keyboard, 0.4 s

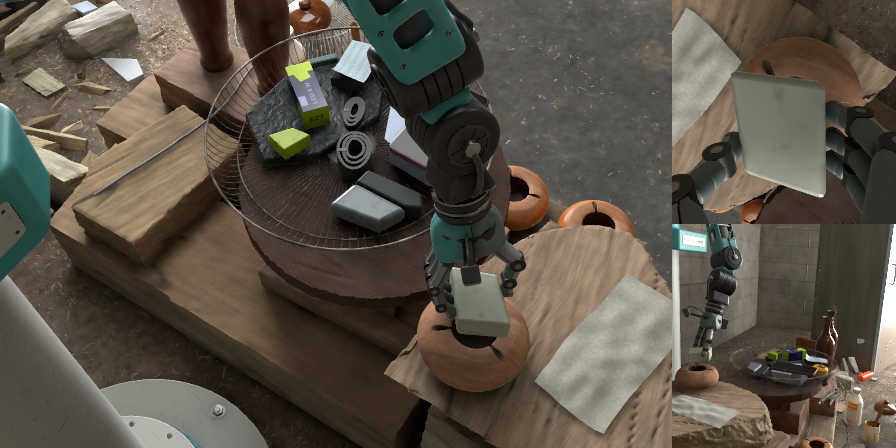R 120 789 431, 17 94 -28, -99 16 -6, 50, tips 0 -33 122, 19 31 123, 0 32 123, -19 32 123. Camera 1302, -4 83 56, 100 5 0

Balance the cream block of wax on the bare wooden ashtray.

> d2 f17 s6 x15
